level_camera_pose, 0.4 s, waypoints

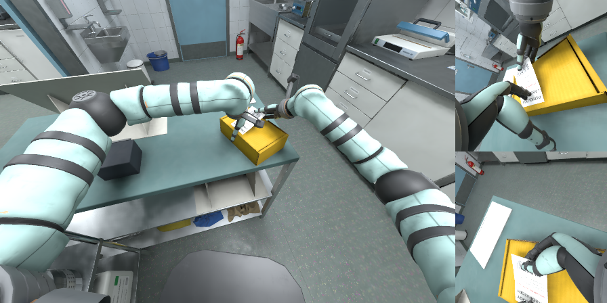R 109 367 485, -89 28 37, 43 80 42, 0, tips 13 35 105, 17 45 105, 4 42 104. L 29 376 392, -18 98 -5, -36 -12 -93, 81, tips 12 10 103, 18 -88 105, 4 -90 105. Base. Camera 1343, -1 78 62, 100 2 0
R527592371411528537543580542000t500500500i500500500m500500500 L507594348482598495464488407081t500500500i500500500m500500500 B500500500

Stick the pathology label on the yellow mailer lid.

Rt501508496i500496498m500498499 L508599349482598495464489407080i500499500
